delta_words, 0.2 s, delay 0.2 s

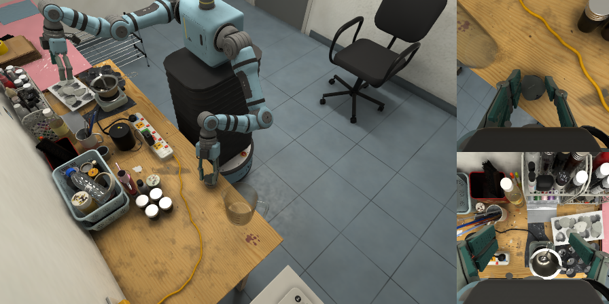R -673 683 880, -25 94 -22, -65 0 76, 120. L -77 914 527, -2 86 -50, -96 13 26, 44. Camera 976, 0 82 58, 100 0 0

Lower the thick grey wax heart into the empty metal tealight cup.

R right 0 L down 9 away 1 close 5
